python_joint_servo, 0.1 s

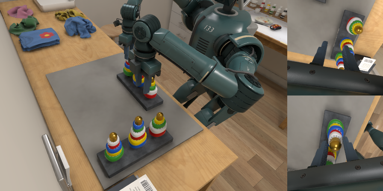R joints 127 12 -122 92 -52 70 101, 450 -34 169, 0 0 -100, -63 -78 1, 35. L joints 112 57 -89 96 -75 108 -112, 446 302 254, 0 0 -100, -44 90 0, 35. Torso joints 319. Base. Camera 558 804 700, -17 -70 -69, -98 17 6
right.servo_j([2.210, 0.213, -2.138, 1.602, -0.914, 1.227, 1.759])
right.gripper.move(0.035)
left.servo_j([1.959, 0.992, -1.553, 1.679, -1.309, 1.886, -1.952])
left.gripper.move(0.035)
torso.move(0.319)
base.move(0.000, 0.000, 0.000)

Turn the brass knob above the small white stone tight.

right.servo_j([2.144, 0.250, -2.051, 1.598, -0.993, 1.290, 1.301])
left.servo_j([1.958, 0.992, -1.554, 1.680, -1.310, 1.885, -1.952])
